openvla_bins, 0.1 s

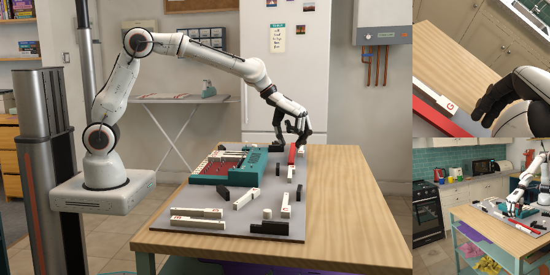R 311 16 1456, 3 97 24, 98 3 -21, 34, tips 21 39 176, 34 94 178, 9 94 178, -14 57 94, -30 55 84. Base. Camera 434, -3 -97 -22

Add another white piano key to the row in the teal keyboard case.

128 134 130 128 128 128 63 128 128 128 128 128 128 128 128 128 128 128 128 128 128 128 128 128 128
